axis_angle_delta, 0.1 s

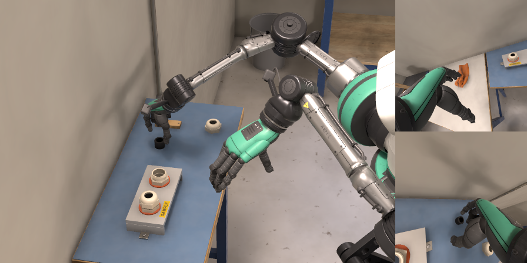R 557 -503 95, -1 1 -100, 38 -93 -1, 42, tips 15 8 124, 15 85 126, 6 44 74, -9 40 64, -21 39 58. L 487 0 344, 0 0 -100, -100 0 0, 96, tips 15 12 123, 21 -106 124, 4 -106 125, -13 -107 122, -28 -104 102. Camera 845 956 1243, -21 -76 -61, -96 29 -3

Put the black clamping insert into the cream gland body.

right position: -1.2 -4.6 -1.6; rotation: -0.02 -0.02 1.00 9.5; gripper: 4.1; thumb: 0.0 0.0 0.0; index: 0.0 0.0 0.0; middle: 0.0 0.0 0.0; ring: 0.0 0.0 0.1; little: 0.0 0.0 0.1
left position: 0.0 0.0 0.0; rotation: 0.72 -0.58 0.38 0.1
